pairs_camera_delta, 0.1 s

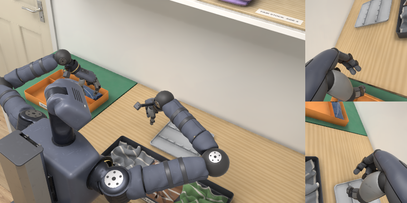R -11 75 1479, -6 75 66, -30 -65 70, 18, tips 15 24 125, 15 70 126, 6 43 74, -10 40 66, -21 39 59. L -306 -42 1633, -5 78 63, -99 5 -14, 31, tips 15 -23 124, 23 -70 125, 6 -70 125, -10 -40 66, -21 -39 60. Camera 1183, 5 -78 -62

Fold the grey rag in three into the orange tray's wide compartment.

R: position x=+15 y=+20 z=-17 rotation rx=-0.6 ry=-0.7 rz=-0.7 grip=-1 thumb thumb_x=+0 thumb_y=+0 thumb_z=+0 index index_x=-1 index_y=+0 index_z=+0 middle middle_x=+0 middle_y=+0 middle_z=+0 ring ring_x=+0 ring_y=+0 ring_z=+0 little little_x=+0 little_y=+0 little_z=-1 | L: position x=+32 y=+24 z=-28 rotation rx=-0.2 ry=+1.4 rz=+0.8 grip=+1 thumb thumb_x=+0 thumb_y=+0 thumb_z=+0 index index_x=+0 index_y=+0 index_z=+0 middle middle_x=+0 middle_y=+0 middle_z=-1 ring ring_x=+0 ring_y=+0 ring_z=-1 little little_x=+0 little_y=+0 little_z=+0
